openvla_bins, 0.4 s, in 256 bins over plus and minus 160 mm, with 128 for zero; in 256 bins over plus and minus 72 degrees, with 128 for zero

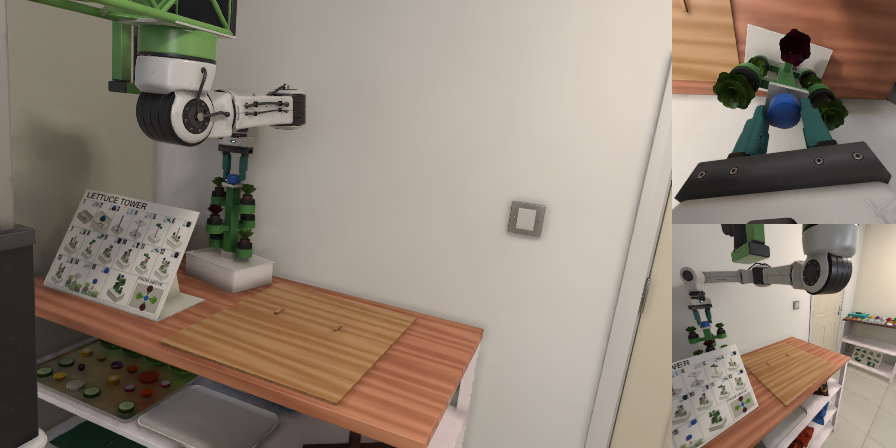R -316 -150 1630, -9 97 21, -97 -14 20, 42. Base. Camera 570, 10 -97 -21

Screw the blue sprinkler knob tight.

128 128 128 128 128 128 91 128 128 128
